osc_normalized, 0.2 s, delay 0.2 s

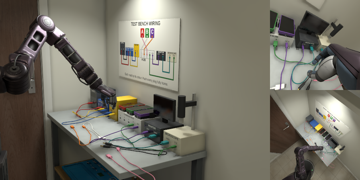R 277 -543 171, 9 -8 -99, -37 -93 4, 10, tips 12 23 104, 13 55 105, 5 37 62, -8 34 55, -18 33 50. Base. Camera -1114 -300 523, 95 -25 -19, -25 -97 0

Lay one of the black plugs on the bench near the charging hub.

[-0.198, -0.116, -0.089, 0.114, 0.044, 0.477, 0.76, 0.000, 0.000, 0.000, 0.000, 0.000, 0.000, 0.000, 0.000, 0.000, 0.000, 0.000, 0.000, 0.000, 0.000, 0.000, 0.000, 0.000, 0.000]
